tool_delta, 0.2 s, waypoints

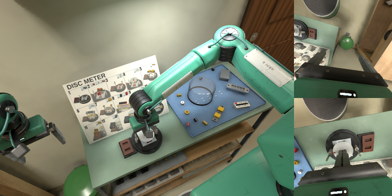R -52 690 384, 0 100 0, -91 0 -41, 3. L -353 492 228, 1 100 0, -88 1 -48, 110. Base. Camera 763, -5 76 64, 100 7 0

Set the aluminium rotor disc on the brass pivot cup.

R500500505500500500501 L500500500 B500500500
